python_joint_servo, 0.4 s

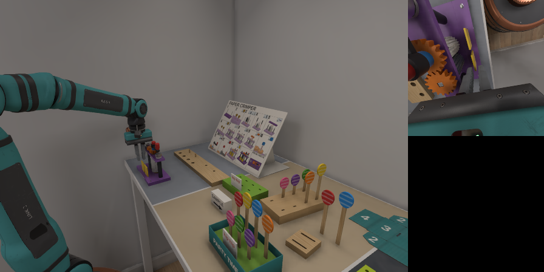R joints -19 -13 121 0 72 -52, 483 143 877, -1 0 -100, -94 34 1, 13. Base. Camera -48 -721 1281, 71 63 -31, 66 -75 -4
arm.servo_j([-0.324, -0.227, 2.114, 0.004, 1.258, -0.905])
arm.gripper.move(0.013)
base.move(0.000, 0.000, 0.000)

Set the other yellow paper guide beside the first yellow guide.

arm.servo_j([-0.335, -0.257, 2.027, 0.004, 1.376, -0.893])
